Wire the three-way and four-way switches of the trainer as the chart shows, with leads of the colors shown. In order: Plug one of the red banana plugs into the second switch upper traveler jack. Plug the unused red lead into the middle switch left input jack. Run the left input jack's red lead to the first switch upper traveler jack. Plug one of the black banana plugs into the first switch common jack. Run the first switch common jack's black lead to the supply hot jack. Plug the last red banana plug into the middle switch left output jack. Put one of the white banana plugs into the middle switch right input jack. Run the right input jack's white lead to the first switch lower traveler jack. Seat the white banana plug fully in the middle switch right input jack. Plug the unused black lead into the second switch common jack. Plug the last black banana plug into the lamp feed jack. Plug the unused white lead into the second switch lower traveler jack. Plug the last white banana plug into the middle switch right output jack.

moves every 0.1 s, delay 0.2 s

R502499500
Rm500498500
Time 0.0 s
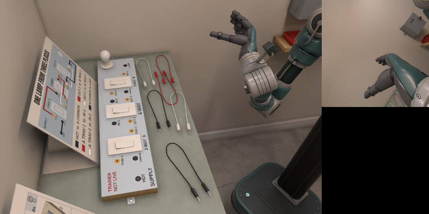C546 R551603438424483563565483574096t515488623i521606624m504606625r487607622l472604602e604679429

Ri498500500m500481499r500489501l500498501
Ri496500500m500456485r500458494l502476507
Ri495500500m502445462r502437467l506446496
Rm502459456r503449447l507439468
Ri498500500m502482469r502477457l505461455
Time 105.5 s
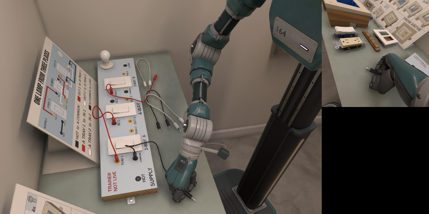C546 R523698343519597484430502428007t518531606i518562608m507543574r490540566l479539559e542636450

Rt500503500i500495500
Rt500504500i500495500
Rt500501500i500498499
Rt501504498i501496497m500500497r500500498l500500498
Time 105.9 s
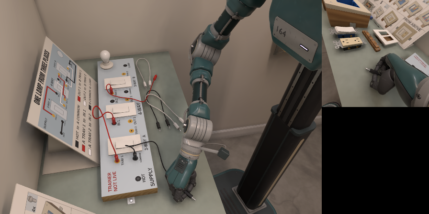C546 R523698343519597484430502428002t517533606i519557608m507543574r490540566l479539559e542636450

Rt501507496i502493495r500500497
Rt501508496m500500497l500500497
Rt500507497i501492496m500500497r500500497
R501498500t500503499i500495498m500500497r500500497l501501498
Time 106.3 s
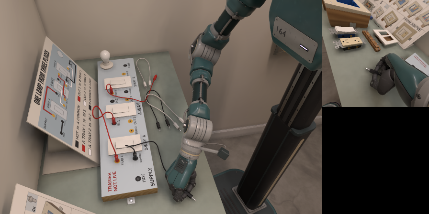C546 R523698343519597484430502428000t518535605i519556607m507543572r490540563l479539557e542636450

R501494499t500502500i500496499m500500497l501501498
R501491499m500500497r500500497l500501498
R501489499m500500497l500500498
R501486500i501495497m500500497r499501498l500500498e493497503
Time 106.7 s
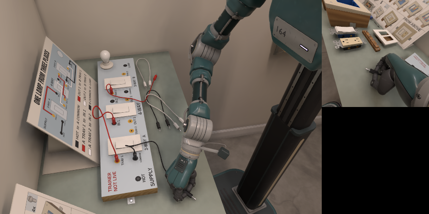C546 R523696343519597484430502428000t517535606i518556608m507543568r491540560l479540555e542636450

R501483500
R501482499m500501498r499501499l500501499
R502483499
R501490499
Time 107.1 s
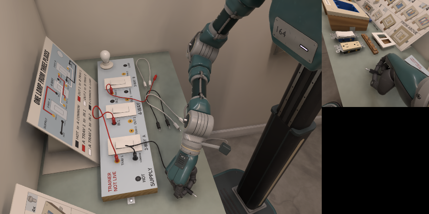C546 R523690343519597484430502428000t517535606i519556608m507544565r490541558l479541553e539635451

R501496499r500501499l500500499
hold
hold
R501493500500499501500
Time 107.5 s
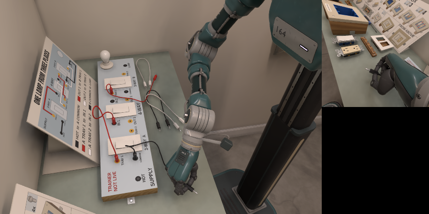C546 R523687343519597484430502428001t517535606i519556608m507544564r490542557l478541552e539635451

R499484500501498504500
R493470501501494510500
R485461503503489516500
R474459506505484523500i501495497r500501500
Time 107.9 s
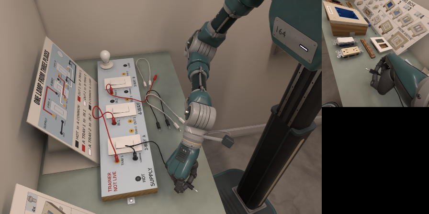C546 R521680343513598485433497426001t517535606i519556608m507544564r490542557l478541551e537634452

R464465507508481529500e465477506
R459476508511481533500e467476506
R458486509513482534500e473478505
R457494509515483534500e479482504
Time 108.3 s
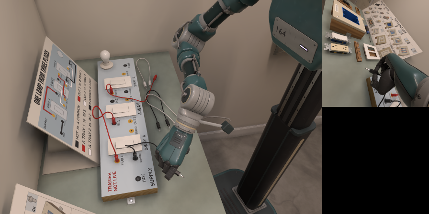C546 R505666346476597495458485410001t517535606i519556608m507544564r490543557l478541551e523625454

R457500509516485533500e483485502
R462512507516488529500e489491497
R468522504514491523500r500500499e495498494
R480524501508495514500e500502494
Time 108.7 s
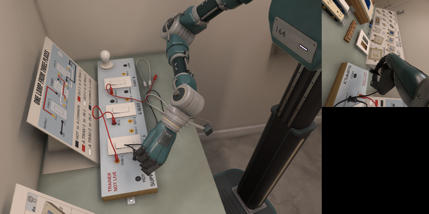C546 R486665351435576505485493401001t517534606i519556608m507544564r490543557l478541551e516619454

R491518500503498506500
R499510500t500504498i501494497m500501499
Rt500503499i501495498
hold
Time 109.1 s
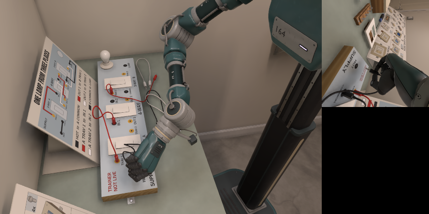C546 R479673351425566507490499400001t517535606i519556608m507545564r490543556l478541551e517620452

R501499499
Ri501495497m500499501
hold
hold
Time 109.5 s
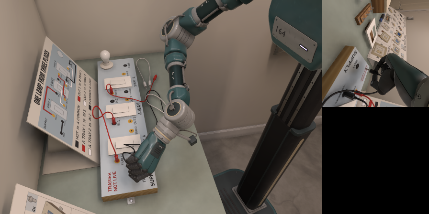C546 R479673351426566507490499400001t517534606i519556608m507545563r490543556l478541551e517620452

hold
R498506500498501499500
R496513500497502499500
R496517500497502499500
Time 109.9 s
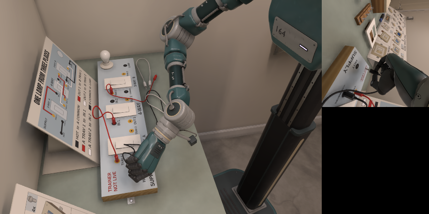C546 R479674351426567506490498401001t517534606i519556608m507544564r490543556l478541551e517621452

R497515499497502499500
R499511499
R500507499
R501504499
